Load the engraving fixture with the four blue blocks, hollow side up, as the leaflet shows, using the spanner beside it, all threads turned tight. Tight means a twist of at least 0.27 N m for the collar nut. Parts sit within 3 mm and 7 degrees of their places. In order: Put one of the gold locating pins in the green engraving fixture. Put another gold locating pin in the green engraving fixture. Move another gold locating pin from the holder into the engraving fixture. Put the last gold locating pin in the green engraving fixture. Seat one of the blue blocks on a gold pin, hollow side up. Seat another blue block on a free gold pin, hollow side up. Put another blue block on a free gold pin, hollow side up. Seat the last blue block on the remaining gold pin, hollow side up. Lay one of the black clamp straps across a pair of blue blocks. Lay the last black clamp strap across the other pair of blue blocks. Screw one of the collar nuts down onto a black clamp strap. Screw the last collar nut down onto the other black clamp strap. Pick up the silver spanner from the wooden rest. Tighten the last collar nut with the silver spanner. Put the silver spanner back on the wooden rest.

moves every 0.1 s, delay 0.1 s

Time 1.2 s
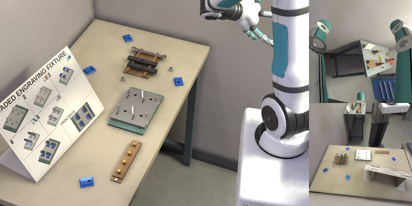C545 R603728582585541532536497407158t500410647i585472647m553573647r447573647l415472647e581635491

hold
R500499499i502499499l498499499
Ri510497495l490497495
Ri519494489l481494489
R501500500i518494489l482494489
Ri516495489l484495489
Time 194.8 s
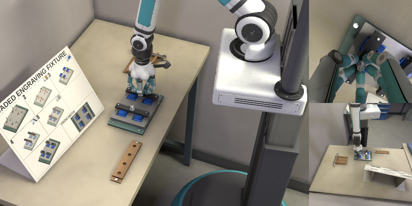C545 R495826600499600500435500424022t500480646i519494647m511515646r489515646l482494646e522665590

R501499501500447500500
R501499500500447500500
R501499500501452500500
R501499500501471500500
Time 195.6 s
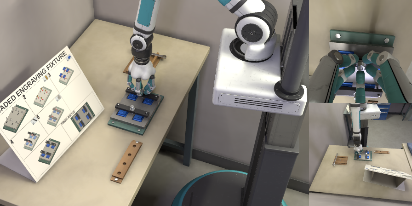C545 R495825600500600500534500406022t500480646i519494647m511515646r489515646l482494646e522665590

R501501500t500504500i495501499m498497500r503497500l504501500
Ri495501500
R501499501500503500500t500504500i496501500m497496500r503496500l504502500
R501499501500522500500t500501499i498501499m499498499r501498499l503501499
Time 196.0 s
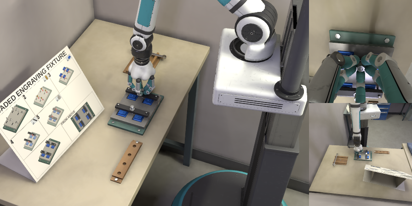C545 R494826600500600500533500406016t500484646i514495647m509513646r491513646l485495647e522665590

R501499500500542500500t500504498i494502496m496494496r504494496l507502496
R501500500500551501500t500507496i490503493m493491493r506490493l510503493
R501500501500553501500i490503494m493491494r506490494l510503494
R501499501499553500500
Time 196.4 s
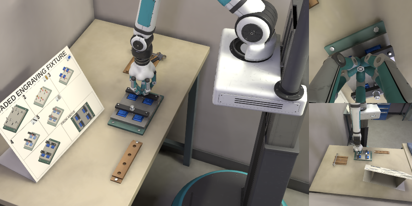C545 R495826600499600500483500401011t500487645i512495645m509510645r492511645l488496645e522665590

R500499501499552500500r506491494
R500499501500551500500
R501499501500551500500m492493494
R501499501500551501500i492504495
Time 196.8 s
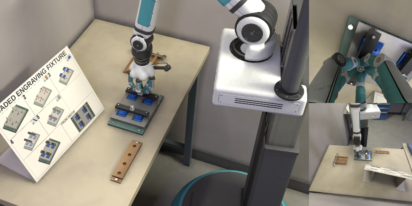C545 R495826600500600500414500450010t500488644i511495645m509509645r492511645l488496645e522665590

R501499501500551501500
R500499501500550500500i492505495
R500499501499551500500
R501499501500551501500r506492494
